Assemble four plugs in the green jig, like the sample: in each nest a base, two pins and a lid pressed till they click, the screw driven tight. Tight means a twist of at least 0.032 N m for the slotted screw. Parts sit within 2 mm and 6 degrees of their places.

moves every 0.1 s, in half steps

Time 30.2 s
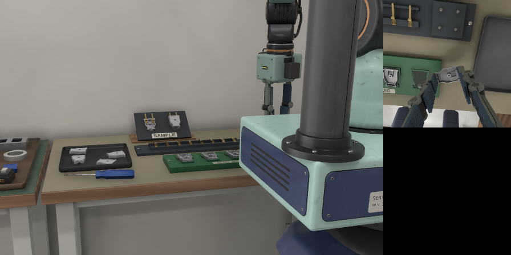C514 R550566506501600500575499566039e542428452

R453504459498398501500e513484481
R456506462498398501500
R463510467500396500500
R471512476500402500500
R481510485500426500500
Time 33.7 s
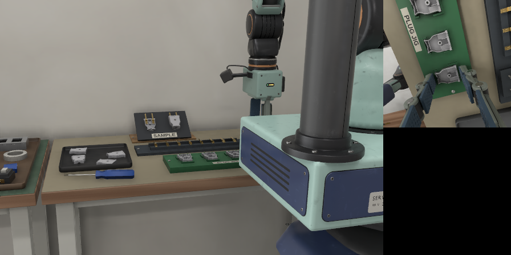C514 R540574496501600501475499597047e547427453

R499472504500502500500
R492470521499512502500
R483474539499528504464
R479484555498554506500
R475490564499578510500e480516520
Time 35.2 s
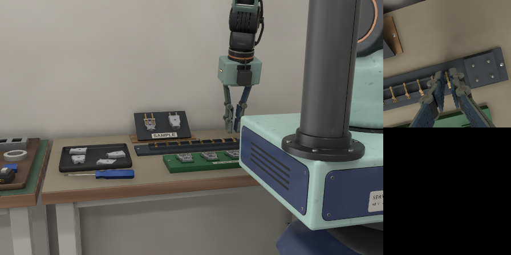C514 R526569527495598520597501523011e530435456

hold
hold
hold
R498512499500496500500
R496522501
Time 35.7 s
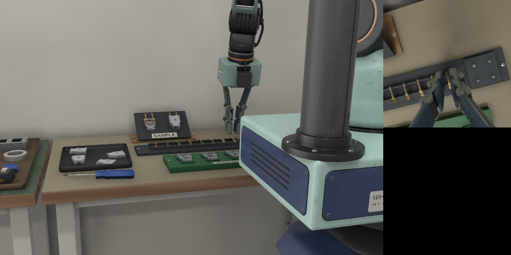C514 R526571527494598520597500525011e530435456

R498524501500496500500
R499518502
R500510500500500500500
R498506499
hold
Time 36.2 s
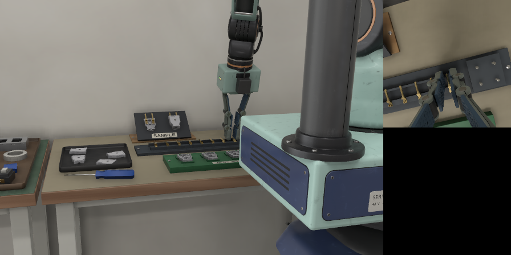C514 R526574528494598520597500525011e530437459

hold
R500502500500500500494
R500502500500500500494
R500502500500500500495
R500500500500500500494
hold
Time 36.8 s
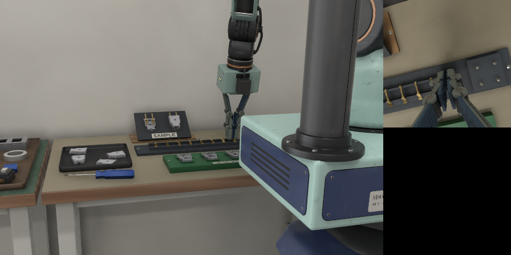C514 R526574528494598520597500525003e530438459

hold
hold
hold
R500486500
R503474497
R516470471
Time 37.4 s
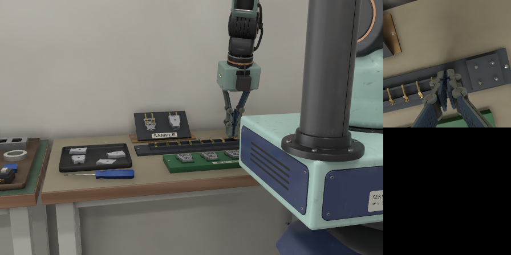C514 R526571527494598520597500525003e530436457

R531476446
R544484427
R548494420498502499500
R542504428e526474472
R533508445498502499500e517486484
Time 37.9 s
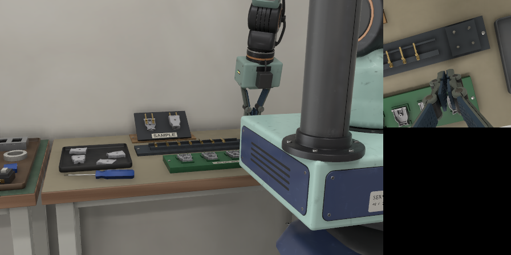C514 R537568509494598521597500525003e540426448

R522510462e514492493
R512510478e510496501
R504508491e503500503
Re499500502
R500500500
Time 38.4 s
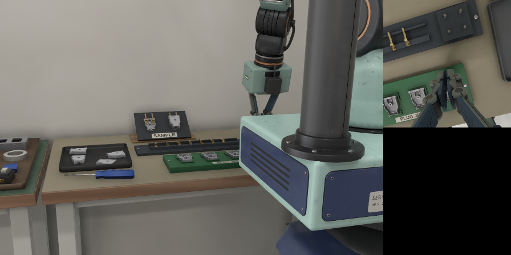C514 R540570504495598520597500524003e542425447

hold
hold
R500508500
R500514500498500499500
R500514500
R500508500
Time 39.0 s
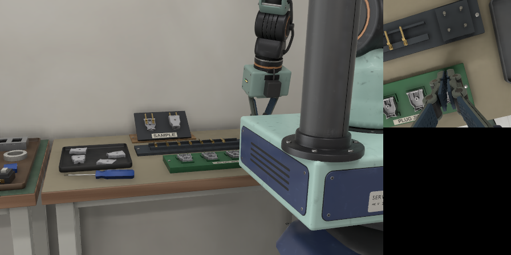C514 R540572504495598519597500524003e542426449

R500506500
hold
hold
hold
R500502500
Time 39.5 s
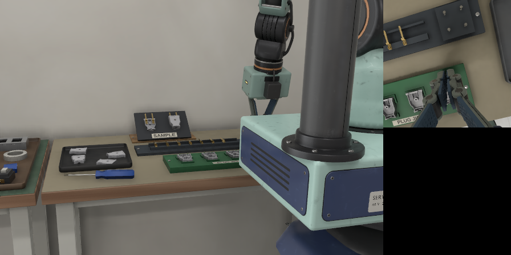C514 R540573504495598519597500524003e542427450

hold
R500504500
hold
hold
hold
hold
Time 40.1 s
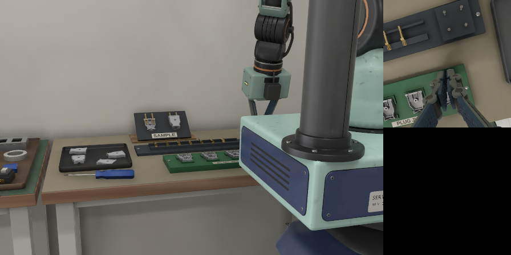C514 R540574504495598519597500524003e542427451

R501500498500500500510
R501500498500500500503
hold
hold
hold
hold
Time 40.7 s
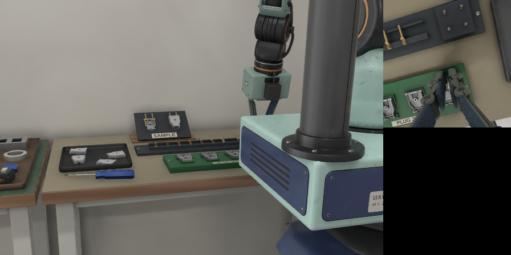C514 R540574504495598519597500524008e542427451

R499492502
R499480502
R489472511
R468470533
R445476558500500500503
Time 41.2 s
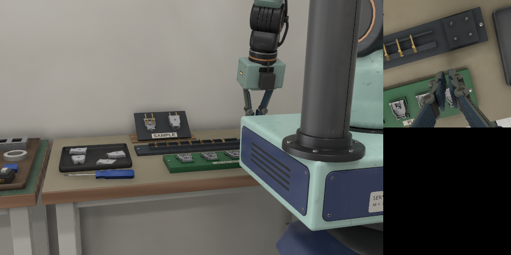C514 R535567509494598519597501524008e538426447

R429488572
R432500571
R442508561502502499500
R457510545
R472512526
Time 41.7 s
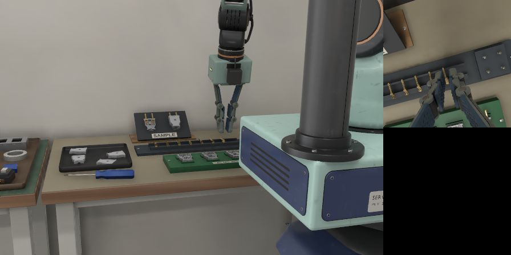C514 R520568524496598520597499523011e525434451

R488508513
R495504505
R498500501
hold
hold
hold
